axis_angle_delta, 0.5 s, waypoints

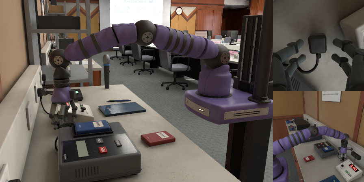R 731 -5 41, 0 1 -100, -51 -86 -1, 58, tips 18 -37 146, 18 37 147, -18 37 147, -18 -36 147. Camera 737 956 399, -29 -93 -24, -95 30 0

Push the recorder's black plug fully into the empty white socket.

position: 0.0 0.0 0.0; gripper: 1.7; thumb: 0.0 2.1 0.0; index: 0.0 -2.0 0.0; middle: 0.0 -2.0 0.0; ring: 0.0 2.0 0.0
